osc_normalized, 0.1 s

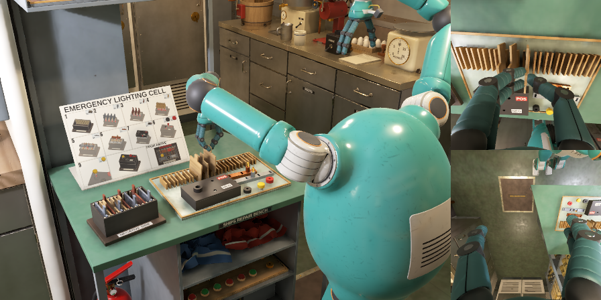R 329 -271 457, 0 0 -100, 0 100 0, 126, tips 0 -75 146, 12 74 147, -12 74 147. L 564 173 118, -1 5 -100, -7 -100 -5, 0, tips 0 9 145, 12 -8 146, -12 -8 146. Base. Camera -717 938 843, 75 -49 -45, -55 -83 -1

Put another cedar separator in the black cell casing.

[0.000, 0.000, 0.000, 0.000, 0.000, 0.000, -1.00, 0.000, 0.000, 0.000, 0.000, 0.000, 0.000, 0.000, 0.000, 0.000, 0.000, 0.000, 0.097, 0.000, 0.000, 0.000, 1.00, 0.000, 0.000, 0.000, 0.000, 0.000, 0.000, 0.000, 0.000, 0.000, 0.000, 0.000, 0.000]
